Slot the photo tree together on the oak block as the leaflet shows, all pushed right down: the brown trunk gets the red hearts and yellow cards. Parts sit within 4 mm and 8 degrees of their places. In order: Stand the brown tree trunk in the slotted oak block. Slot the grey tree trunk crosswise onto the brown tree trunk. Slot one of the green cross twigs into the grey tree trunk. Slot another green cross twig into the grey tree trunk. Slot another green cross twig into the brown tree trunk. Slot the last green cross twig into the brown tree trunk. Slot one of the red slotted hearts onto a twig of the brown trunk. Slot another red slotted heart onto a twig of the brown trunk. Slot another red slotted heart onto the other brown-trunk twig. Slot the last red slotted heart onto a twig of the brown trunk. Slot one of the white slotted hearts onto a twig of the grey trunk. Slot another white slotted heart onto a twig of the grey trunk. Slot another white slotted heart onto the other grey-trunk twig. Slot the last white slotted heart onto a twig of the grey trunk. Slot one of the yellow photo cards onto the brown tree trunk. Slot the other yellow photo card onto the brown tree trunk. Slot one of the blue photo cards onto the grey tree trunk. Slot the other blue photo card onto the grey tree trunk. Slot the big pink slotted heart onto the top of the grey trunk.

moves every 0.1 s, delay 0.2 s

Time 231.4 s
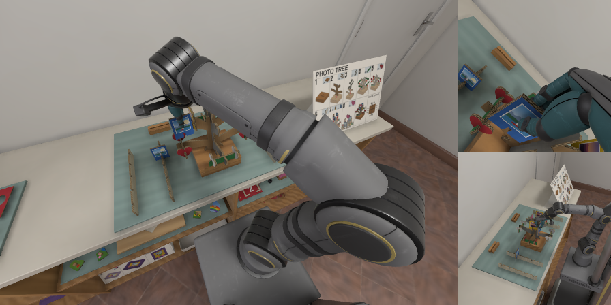C551 R471574339500600500461500592003t513532604i518546606m503548605e540549265 E477551

R541498518
R527510512
R514516507
R505514503
hold
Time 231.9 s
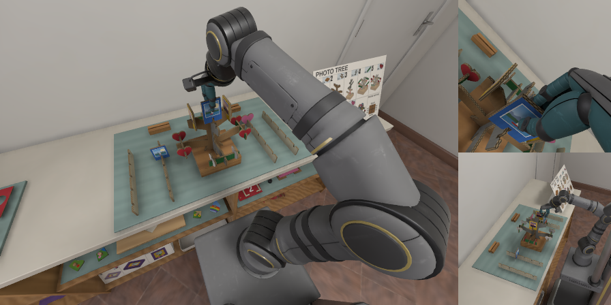C551 R489571346500600500461500592003t513532604i518546606m503548605e545550263 E477551

hold
hold
hold
R500501499501503501500e505502499
R501503498503505503500
R501505499
